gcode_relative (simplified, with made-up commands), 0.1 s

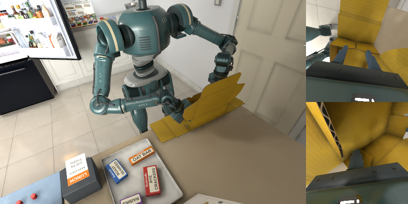R 444 -2 888, 37 53 -76, -2 82 57, 0. L 412 183 943, 2 0 -100, 100 -9 2, 55. Base. Camera 866 -446 1513, -69 36 -63, 52 85 -8

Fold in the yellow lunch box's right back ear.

T1 G91 G1 X-9.5 Y-12.9 Z2.7 A-0.4 B0.2 C0.0 S0.0
T2 G91 G1 X0.0 Y0.0 Z0.0 A0.0 B0.0 C0.0 S56.6
